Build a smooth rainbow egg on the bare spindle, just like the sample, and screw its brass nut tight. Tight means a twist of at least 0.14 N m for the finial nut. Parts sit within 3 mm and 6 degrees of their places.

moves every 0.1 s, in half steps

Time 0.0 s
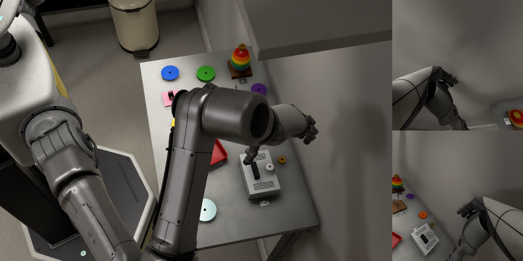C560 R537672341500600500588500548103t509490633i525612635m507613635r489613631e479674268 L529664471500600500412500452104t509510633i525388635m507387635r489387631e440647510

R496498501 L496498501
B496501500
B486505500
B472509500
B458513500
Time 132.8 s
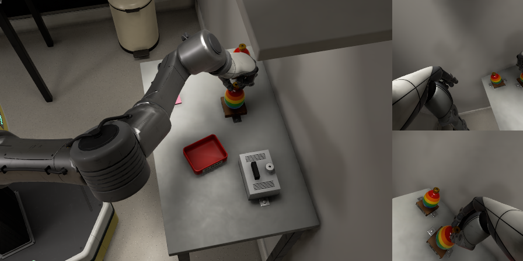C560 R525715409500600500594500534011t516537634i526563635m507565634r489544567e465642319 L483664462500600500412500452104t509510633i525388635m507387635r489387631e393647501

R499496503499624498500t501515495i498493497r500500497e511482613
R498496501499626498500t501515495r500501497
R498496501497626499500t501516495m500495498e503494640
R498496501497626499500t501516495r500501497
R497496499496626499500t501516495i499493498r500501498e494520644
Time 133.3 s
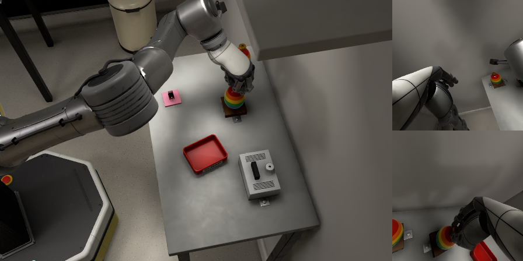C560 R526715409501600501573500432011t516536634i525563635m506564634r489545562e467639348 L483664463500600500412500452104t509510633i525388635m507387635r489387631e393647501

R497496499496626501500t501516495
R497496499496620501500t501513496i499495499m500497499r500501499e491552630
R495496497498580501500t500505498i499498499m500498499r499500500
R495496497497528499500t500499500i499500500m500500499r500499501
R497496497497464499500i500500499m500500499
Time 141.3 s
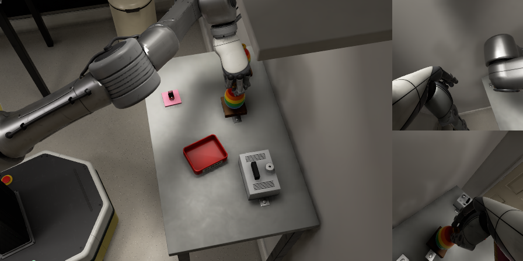C560 R526715409500600500523499403011t516536634i525563635m507563634r489545562e466644365 L483664463500600500412500452104t509510633i525388635m507387635r489387631e393647501

R496496499498548501500t500499500i500500499m501500500r500499502
R497496497497486499500i500500499m501500500
R497496497499430498500t500499500i499500500e498466456
R497496499500396500500m499500500
R497498499500386500500
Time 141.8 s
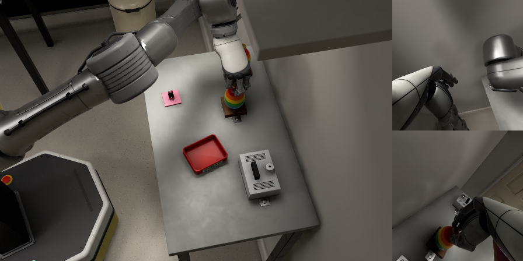C560 R526715409500600499542499409015t516534634i525565635m507565635r489544564e465641361 L482664462500600500412500452104t509510633i525388635m507387635r489387631e393647501

R497498499500384500500e502472394
R497498499502384499500m500500499
R496498499502384499500e503498383
R496498499503384501500t500499500i501501500m500501500r500500503
R497498499503386501500t500506499i500498500m500498500r500500506e501524390
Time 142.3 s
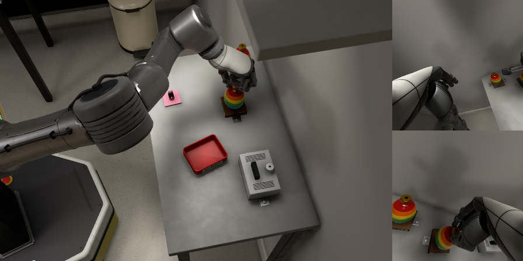C560 R525715409501600498599499488015t516534634i525565635m507566634r489544565e465637332 L483664462500600500412500452104t509510633i525388635m507387635r489387631e393647501

R497498499504386501500t501512497i499495499m500495499r500500503
R497496499504412499500t501517495i499492497m500492497r500501498e497522434
R499496498504456499500t501515495r500500497
R500496500503516501500t501514496i499492498m500492497r500500497
R499496503503572501500t501514495r500501497
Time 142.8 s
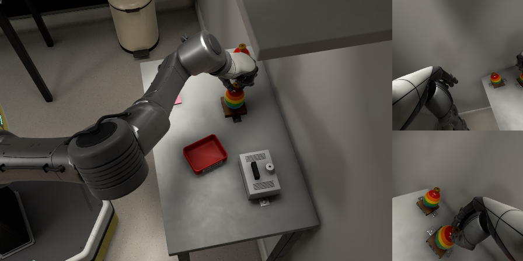C560 R525715408501600500591499541011t516537634i526563635m507564635r489544566e465641319 L483664462500600500412500452104t509510633i525388635m507387635r489387631e393647501

R499496503500604500500t500512497i499495499m500494498r500501497e507480590
R499498503499614498500t501514496i498494498m499493497r500501497
R498498501497616499500t501515495m499492497r500501497e503486628
R498498501497618499500t501516495
R499496498497618499500t501515495m500493497
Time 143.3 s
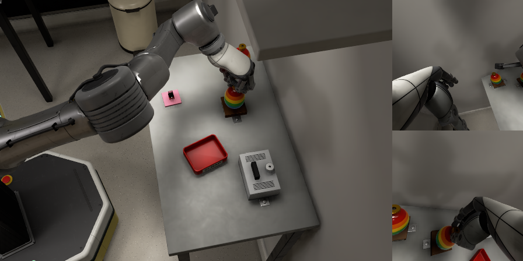C560 R526715409501600501586500449011t516536634i525563635m506564635r489546561e466637344 L483664463500600500412500452104t509510633i525388635m507387635r489387631e393647501

R497498499498618501500t501515495r500501499e499528629
R497498499498616501500t501515495
R497496499496616501500t501515495m500494497
R495498497496588501500t500507498i500497499m500497499
R495498497498544501500t500501500i500501500m500499500r500499500
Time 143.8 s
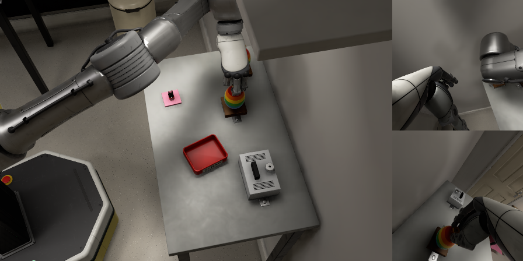C560 R526715409500600499507499400012t516536634i525563635m507565635r489547560e466646369 L483665463500600500412500452104t509510633i525388635m506387635r489387631e393647501

Rt500499500m499500500
Ri499501500
Rt500500499m500501500
Ri500501500
hold
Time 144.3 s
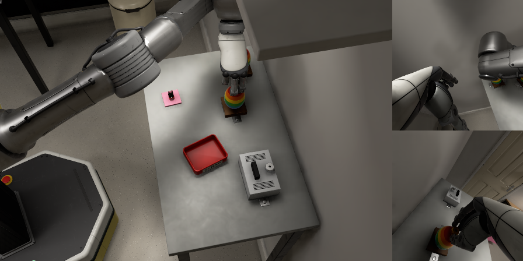C560 R525715409500600499502499400016t516533634i525566636m506565635r489546560e466647371 L483664462500600500412500452104t509510633i525388635m507387635r489387631e393647501

hold
hold
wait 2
R497498497500462500500
R497498497500424500500e498460446
R497496497500404500500
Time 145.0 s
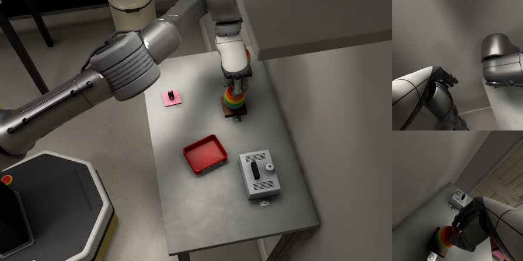C560 R526715408500600499527499404016t516533634i525566636m507566635r489546560e465643365 L483665463500600500412500452104t509510633i525388635m507387635r489387631e393647501

R495496497500400500500
R497498499502400499500
R497498499502400499500t500498501i500498500m500498500r500497511e501484403
R497498499502400499500i500499500m500495500
R496498499502406499500r500499509
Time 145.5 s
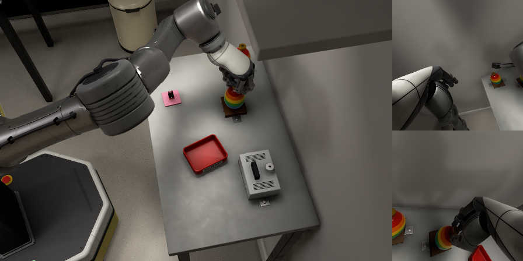C560 R526715408501600498591498459017t515532634i525565636m507564636r489543568e465636341 L483664462500600500412500452104t509510633i525388635m507387635r489387631e393647501

R496496499502440499500t500502500i500498500m500499500
R496498499502474499500t501515496i499492498m500495497r500501499
Rt503526491i498486495m499490494r500500497
R497498503503502501500t503532487i497482493m499486492r500500497
R497496503503518501500t503530487r500500497e500496525
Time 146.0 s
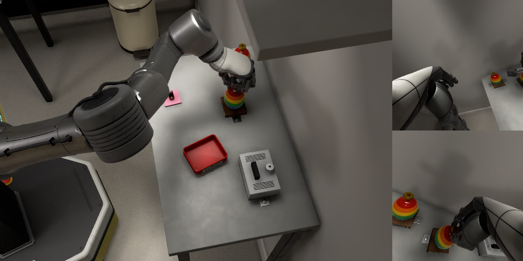C560 R525715408501600499599499484009t516537633i526564636m506559633r489544568e466638332 L483664462500600500412500452104t509510633i525388635m507387635r489387631e393647501

R497496503502532499500t503530487i496481493m500488495r500500497
R497496503499540498500t503530487i496481492m500491496r500500497
R499496503500542500500t503530487i496480492r500500497
R499496504500544500500t503530487r500501497
R499496504498544501500t503530487m500493497r500501497
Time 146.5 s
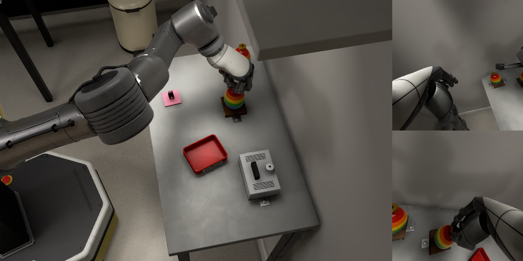C560 R525715408501600500589499453005t516538633i526565636m506553631r489544564e465637341 L483664462500600500412500452104t509510633i525388635m507387635r489387631e393647501

R499496504498544501500t503530486m500499500r500501497e499504559
R501496504499544498500t503530486i496479491r500501498
R501496504499544498500t503530486
R501496504500544500500t502530486r500502499
R503498503500544500500t502530486
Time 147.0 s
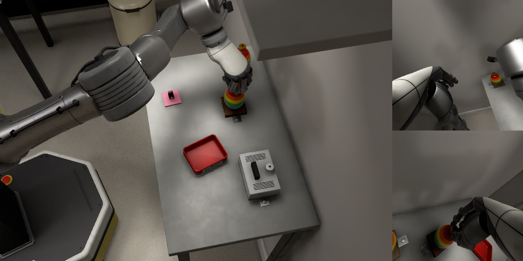C560 R524715408501600499565499424005t517538633i528565636m506554632r489546561e465638353 L482664462500600500412500452104t509510633i525388635m507387635r489387631e393647501

R503498503499542498500t502530486
R503496501497528499500t502530487
Rt502529487m501495498
Rt502528487i493479491
Rt502529487
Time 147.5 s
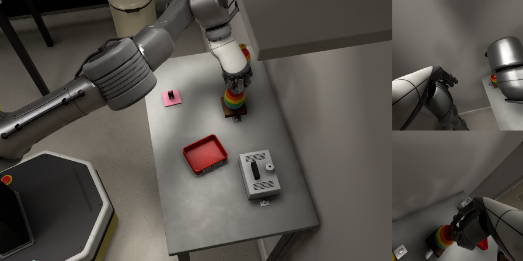C560 R525715409501600498550498413006t517539633i528564636m506557633r489547560e465640359 L482664462500600500412500452104t509510633i525388635m507387635r489387631e393647501

R497498499500500500500t502529487
Rt502529487
Rt502529487i497476490m499496498
Rt502529487
R497498499t502529487
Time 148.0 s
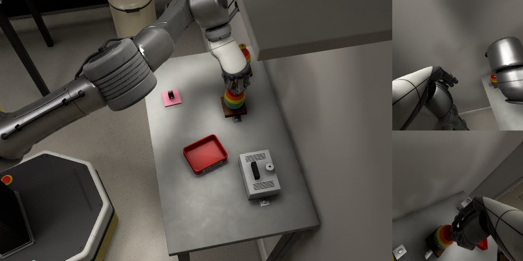C560 R524715408500600498550498413007t517538633i525566636m506556633r489547560e465640358 L483664462500600500412500452104t509510633i525388635m507387635r489387631e393647501

Rt502529487
Rt502529487
Rt501529487
Rt501528488i497479491m500497499
Rt500514495i499489496m500499499
Rt500499500i499500500m500501500
Ri499500500
Rt500499500i499500500m500501500
Ri500501500m500501500
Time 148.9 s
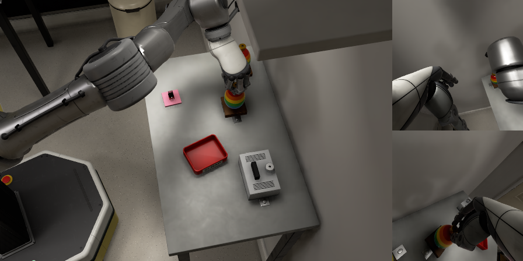C560 R524715408500600498550498413011t516536633i525568637m506557633r489547560e465639358 L483664462500600500412500452104t509510633i525388635m507387635r489387631e393647501

Rt500499500m500502500
Rt500497499i500504499m500505500
Rt499497499m500505500
Rt500498500i500502500
Ri500499500m500504501r500498504
R500498500502476499500t500500501i500497500m501504502r500497507
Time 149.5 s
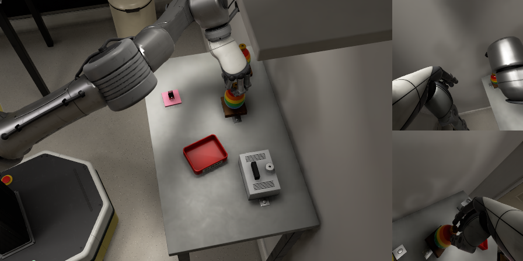C560 R524715408500600498550498413018t516533633i525571636m506563633r489547561e465639358 L483664462500600500412500452104t509510633i525388635m507387635r489387631e393647501

R503498501502440499500m501504502r500497507
R502498499500412500500t500500501i500498500m501503501r500499506
R499498498500402500500r500499504e502492406
R497498499502424499500r500500503
R496496499502462499500
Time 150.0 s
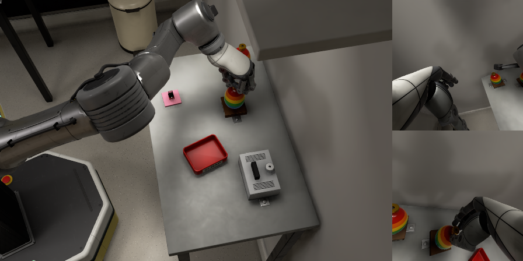C560 R525715408501600499592499461019t516533634i525569636m507568635r489543570e466637340 L483664462500600500412500452104t509510633i525388635m507387635r489387631e393647501

Rr500500501
R497498503502498499500
hold
Ri500498500
Rt501504500i500495499m500497500
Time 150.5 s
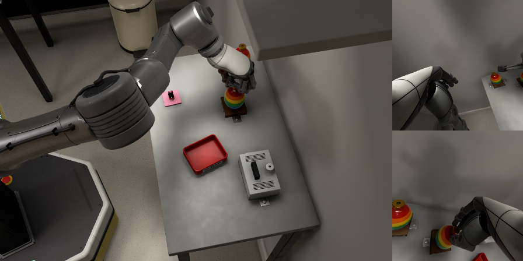C560 R525715409501600500594499465019t516533634i525568636m507568635r489543571e466637338 L483664462500600500412500452104t509510633i525388635m507387635r489387631e393647501

Rt501505500i500494499m500496500
Rt501505500i500499499m500496500
R497498499t500499500m500496500
Rt501508498i499495499m500497499
Rt502520493i498489497m499492496r500500497
R498498501500510500500t503525491i498487496m499491495
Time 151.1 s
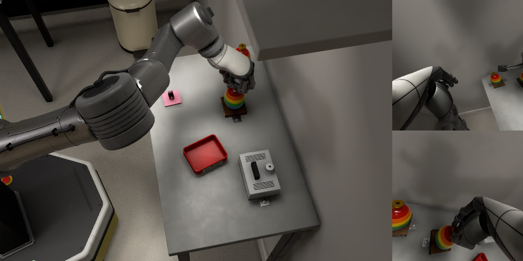C560 R525715408501600500594499465011t516536634i525565635m507564635r489543571e466637338 L483664462500600500412500452104t509510633i525388635m507387635r489387631e393647501

R498498501500526500500t502523491r500500497
R498498501500538500500t502524491i498487496m500491496r500500497
R498498501498542501500t503527489i497486495m500490495r500500497
R498498501498544501500t503530487i497484494m500489495r500500497e498504558
R498498501499544498500t504533485i496482493m499489495r500501497
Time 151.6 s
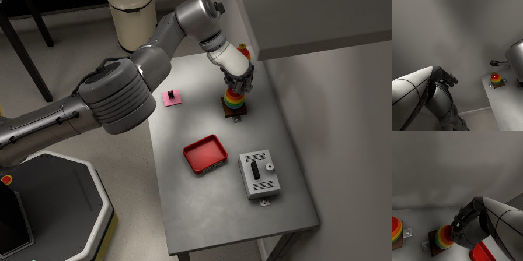C560 R525715408500600499579499439009t516537634i526565636m507560633r489543565e466638347 L483664462500600500412500452104t509510633i525388635m507387635r489387631e393647501

R501496502499542498500t504533485m499491496r500501497
R501498502500542500500t503533485m499493497r500501497
R503498501500544500500t503533485i496480492m500499500
R503498501500544500500t503532485r500501498
R503498501498544501500t503533485
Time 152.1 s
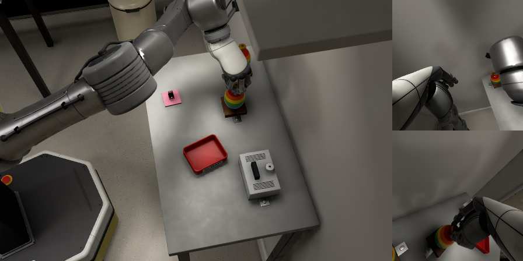C560 R525715409501600499552499414007t517538634i527565636m506557632r489545561e466640357 L482664463500600500412500452104t509510633i525388635m507387635r489387631e393647501

R502498499498544501500t503532485m501496498r500502499
R501498497499534498500t503531485m501494497
Rt503531486
Rt503531486i495480491m500493497
R501498497500502500500t503531486
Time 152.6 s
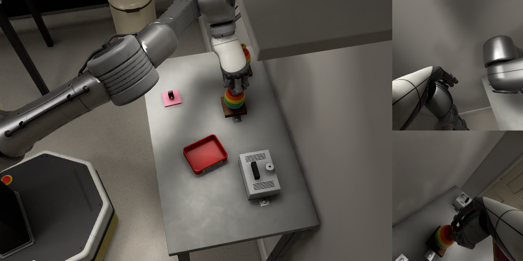C560 R525715409501600499532499405007t517539634i527565636m507559633r489547560e466643363 L482664463500600500412500452104t509510633i525388635m507387635r489387631e393647501

Rt503531485
Rt503531485
Rt503531485m500494497
Rt503531485
Rt503531486
Rt503531486i495479491m500494498
Rt503531486
Rt503531486
Rt503531486
R497498499500500500500t503531486
Rt503531486
R499498498t503530486i493479491
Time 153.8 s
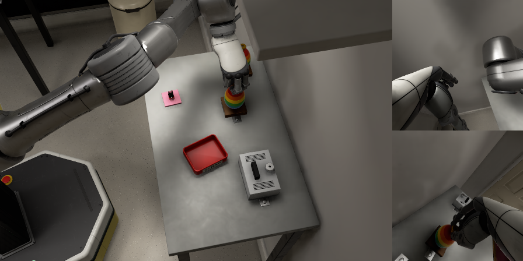C560 R525715409500600498532498405007t517539633i528565636m507560633r489547560e466643363 L483664463500600500412500452104t509510633i525388635m507387635r489387631e393647501

Rt503530486
Rt503530486
Rt503531486i497477490m500495498
Rt503531486
R497498499t503531486
Rt502531486
Rt502531486m500496498
Rt502531486
Rt501526489i498480492m500497499
Rt500512496i500491497m500498499
Rt500499500i499500500m499500500
Ri499501500m500501500
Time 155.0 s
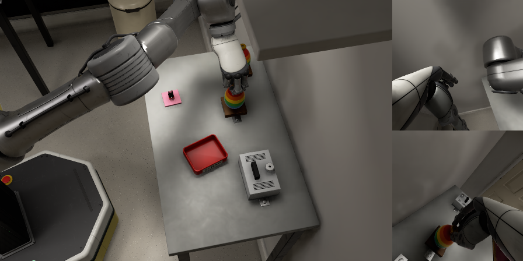C560 R524715409500600498531498405010t516537634i524568636m506560633r489547560e466643363 L483664462500600500412500452104t509510633i525388635m507387635r489387631e393647501

hold
Rt500500499i500501500m501501500
Rt500499500i500502500m500503500
Rt500497500i500503500m500504500
Rm500504500
Rt500499500i500500499
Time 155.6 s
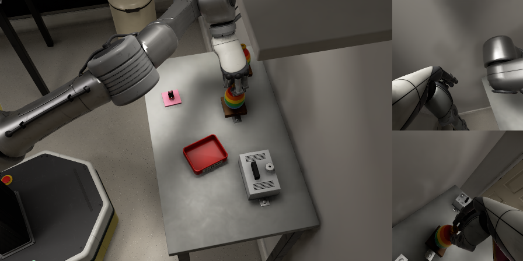C560 R525715409500600499531499405018t516534634i524571636m507565633r489547560e466643363 L483664462500600500412500452104t509510633i525388635m507387635r489387631e393647501

Ri500498500m500501500
Rt500499500i501498500m500501501r500498504
Rt500499500i501498500m500502501r500499505
Rm500502501r500499506
Rm500502501r500499506
Ri501499500
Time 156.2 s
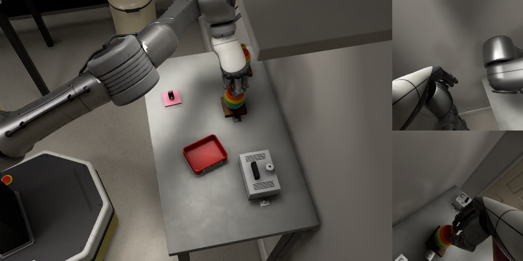C560 R525715409500600499531499405019t516533634i525569636m507567635r489545567e466643363 L483664462500600500412500452104t509510633i525388635m507387635r489387631e393647501

Rr500499503
hold
hold
R502498499t499497500i500503499m500504500
R504498499t499493500i500506499m500507500r500500501
Rt498491500i500510500m500510500
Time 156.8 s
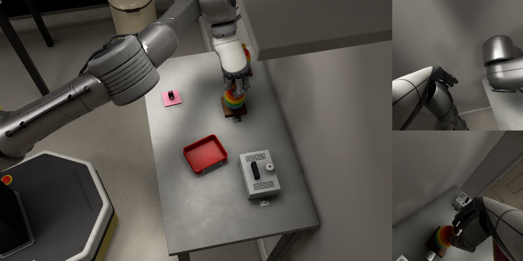C560 R525715409500600499531499405025t515530634i526571635m507571635r489544570e466643363 L483664462500600500412500452104t509510633i525388635m507387635r489387631e393647501

Rt498489500i500511500m500511500
Rt498491500i500509500m500509500
R497496499
R497484499
R495470497
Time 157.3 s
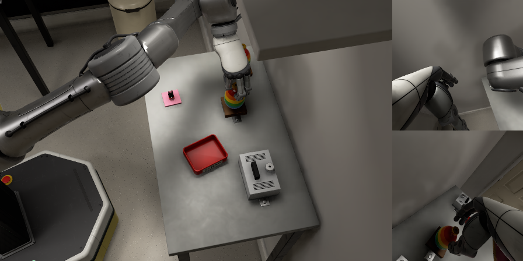C560 R525714409500600499532499405048t513518634i526583635m507583635r489544571e466643363 L483664462500600500412500452104t509510633i525388635m507387635r489387631e393647501

R489450498
R477440495
R451444491
R423454486e471442476
R409462482e459432478
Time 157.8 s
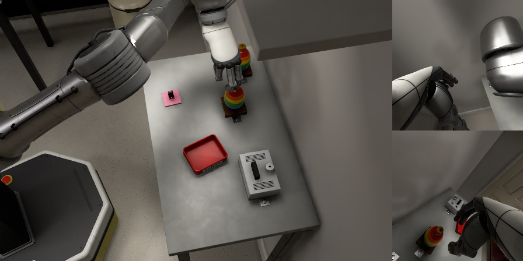C560 R517702407501600499532499405049t513518634i526583635m507583635r489544571e461633358 L483664462500600500412500452104t509510633i525388635m507387635r489387631e393647501

R408466483e463440477
R419472485e473460477
R432478487e473464488
R451484491e473468501
R465488495e477476506
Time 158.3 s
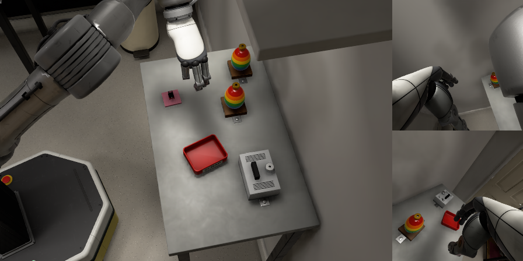C560 R498696403501600499532499405049t513518634i526583635m507583635r489544571e452619352 L483664462500600500412500452104t509510633i525388635m507387635r489387631e393647501

R480492496e490490508
hold
hold
hold
hold
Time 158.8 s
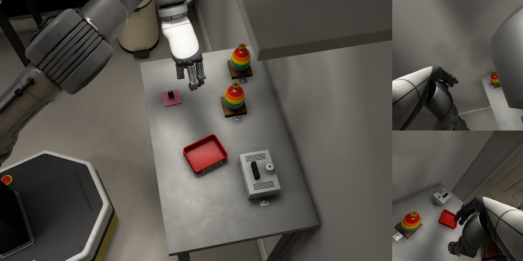C560 R496695403500600499531498405049t513518634i526583635m507583635r489544571e450617352 L483664462500600500412500452104t509510633i525388635m507387635r489387631e393647501

hold
hold
hold
hold
hold
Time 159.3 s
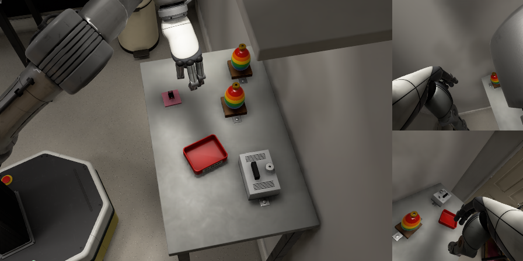C560 R496695403500600498531498405049t513518634i526583635m507583635r489544571e450617352 L483664462500600500412500452104t509510633i525388635m507387635r489387631e393647501

hold
hold
hold
hold
hold
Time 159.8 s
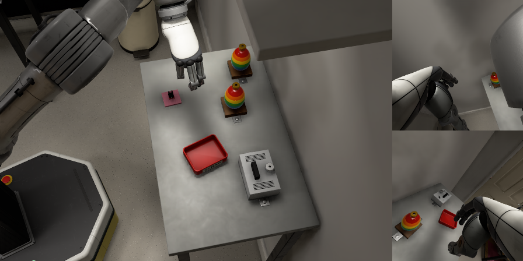C560 R496695403500600498531498405049t513518634i526583635m507583635r489544571e450617352 L483664462500600500412500452104t509510633i525388635m507387635r489387631e393647501

done
